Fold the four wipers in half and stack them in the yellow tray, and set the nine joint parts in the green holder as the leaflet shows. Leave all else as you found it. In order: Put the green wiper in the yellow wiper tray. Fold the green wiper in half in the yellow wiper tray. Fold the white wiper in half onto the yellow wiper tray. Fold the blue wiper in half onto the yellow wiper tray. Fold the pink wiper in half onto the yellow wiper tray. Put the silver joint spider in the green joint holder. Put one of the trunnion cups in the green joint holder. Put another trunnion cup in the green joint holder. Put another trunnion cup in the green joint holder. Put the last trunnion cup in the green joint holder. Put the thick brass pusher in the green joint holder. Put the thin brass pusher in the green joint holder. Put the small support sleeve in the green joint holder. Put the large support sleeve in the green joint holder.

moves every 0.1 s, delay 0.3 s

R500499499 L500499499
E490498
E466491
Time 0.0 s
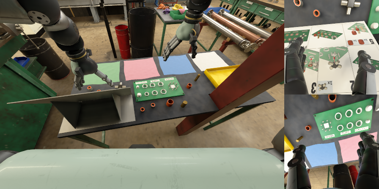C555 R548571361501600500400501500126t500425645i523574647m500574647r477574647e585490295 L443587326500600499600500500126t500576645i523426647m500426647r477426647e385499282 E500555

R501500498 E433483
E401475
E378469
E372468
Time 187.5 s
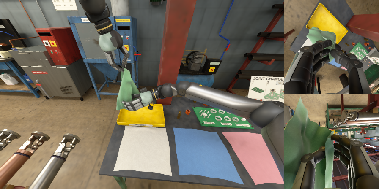C537 R478589347406532491510500400000t500496642i523508647m500511646r477508647e605560300 L475541360525596515582471550000t500506643i523492647m500489646r477492647e416485284 E506537

hold
R504499498500500498500 L500500497500498500500
R508499496500501495500 L499501496499496500500
R512498494500501491500 L498502494498493501500
R515497492500501488500 L497503493497491502500
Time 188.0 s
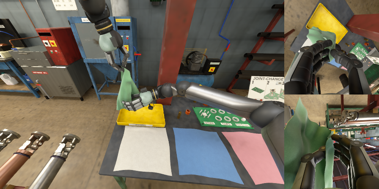C537 R478589347406532491510500400000t500496642i523508647m500511646r477508647e605560300 L475541360525596515582471550000t500506643i523492647m500489646r477492647e416485284 E506537

R517497492500502487500 L497504492497491502500
R517497493501502486500 L497505492497490502500
R517497493501501486500 L496506492497490502500
R517497494500501487500 L496506492497491502500
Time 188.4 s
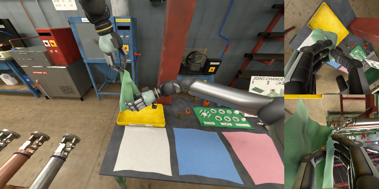C537 R483588345410543492508499400000t500496642i523508647m500511646r477508647e607553299 L474542358522596515577473558000t500506643i523492647m500489646r477492647e415485284 E506537

R519496494500501487500 L495507491497490501500
R519495493500501487500 L495508491498490501500
R519492493500502487500 L494510491498490502500
R518491494500502486500 L494510491497490502500
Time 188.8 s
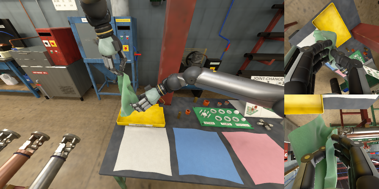C537 R492588342422562495505498400000t500496642i523508647m500511646r477508647e609541296 L473545355517598513567479571000t500506643i523492647m500489646r477492647e415486284 E506537

R518491494500501486500e492471496 L495511491497491502500
R517491495500501487500e490471496 L496512491497491502500
R516490495500501487500 L498512490497490502500e500500500
R516490495500502486500 L499513489497490501500e500499500
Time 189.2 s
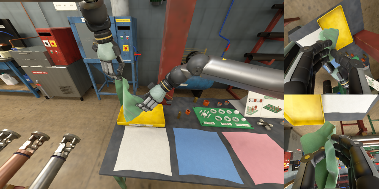C537 R500586340433574497502498400000t500496642i523508647m500511646r477508647e608533294 L470549352513598512557482580000t500506643i523492647m500489646r477492647e413486285 E506537

R515489495500502486500 L499513489497490501500
R514488495500501487500 L499514490497490502500
R513488496500501487500 L499515490497490502500
R512489496500501486500 L500514490497491501500
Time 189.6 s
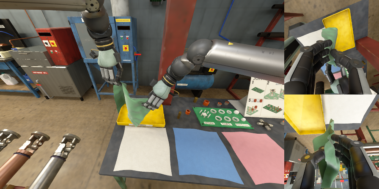C537 R508582339451587498499498400000t500496642i523508647m500511646r477508647e603518292 L469555348509599509544488589000t500506643i523492647m500489646r477492647e411487285 E506537

R511490495500502486500 L500513490497491501500
R510490495500502487500e476474494 L501513489498490502500
R509491495500501487500e474471490 L503512490498490502500
R509491495500501487500e470470488 L505512490497491502500e506501504
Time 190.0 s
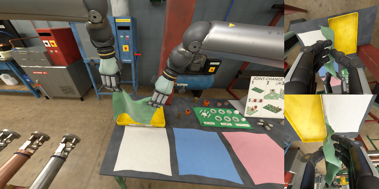C537 R514577337469595499497498400000t500496642i523508647m500511646r477508647e595508290 L469562344505600506530493595000t500506643i523492647m500489646r477492647e411489288 E506537

R508492495500502488500e471474488 L505511491497492501500e508498502
R506493496501501489500e472477489 L505509491498492501500e507498501
R505495497501501491500e476483491 L505507493498494501500
R503497497500501494500e482489494 L504504495499496500500
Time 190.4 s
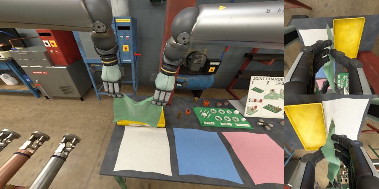C537 R519574336486599499494499400000t500496642i523508647m500511646r477508647e587498287 L470567341502600503518497598000t500506643i523492647m500489646r477492647e412490289 E506537

R502498498 L503502497500498500500
R501499499500500499500 L501500498500499500500
hold
hold
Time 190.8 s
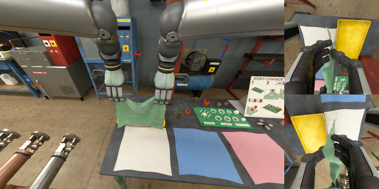C537 R521572335499600500492500400000t500496642i523508647m500511646r477508647e577490282 L472570338501600500508500600000t500506643i523492647m500489646r477492647e413490290 E506537

hold
hold
hold
hold
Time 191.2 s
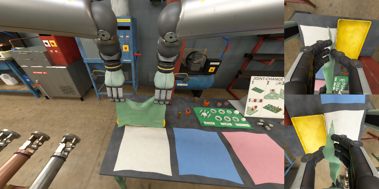C537 R521572335500600500492500400000t500496642i523508647m500511646r477508647e576490282 L472571338501600500508500600000t500506643i523492647m500489646r477492647e413490290 E506537

hold
hold
hold
hold
